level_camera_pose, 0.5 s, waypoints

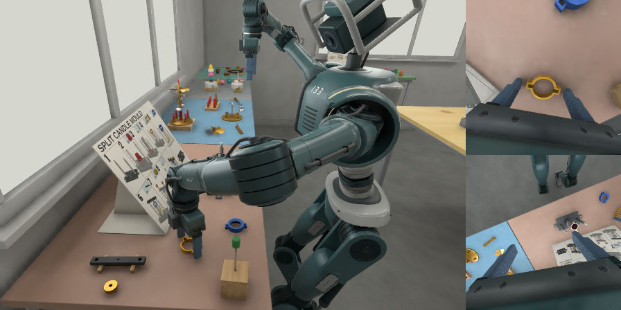R 69 165 1009, 1 100 0, -18 0 -98, 110. L -111 540 557, 1 100 0, 59 -1 -81, 84. Base. Camera 558, 1 44 90, 100 -2 0
R517541502501600500482500402110 L472635389501600500559499419084 B500500500

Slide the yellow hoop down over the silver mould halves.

L472636390501600500560500420058
